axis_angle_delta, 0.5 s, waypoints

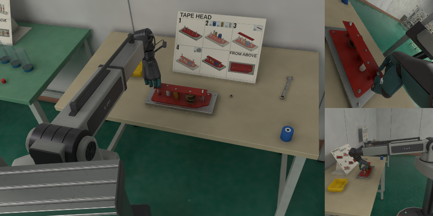R 602 -238 81, 5 -2 -100, -98 -19 -5, 6, tips 17 30 104, 18 65 105, 6 36 87, -9 31 79, -18 32 70. Base. Camera -508 -346 1058, 70 6 -71, -1 -100 -10

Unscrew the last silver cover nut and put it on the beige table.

position: 0.1 0.0 0.0; rotation: 0.09 -0.11 -0.99 6.4; gripper: 0.0; thumb: 0.0 0.5 0.0; index: 0.1 -0.6 -0.1; middle: 0.0 0.0 0.0; ring: 0.0 0.0 -0.1; little: 0.0 0.0 0.1
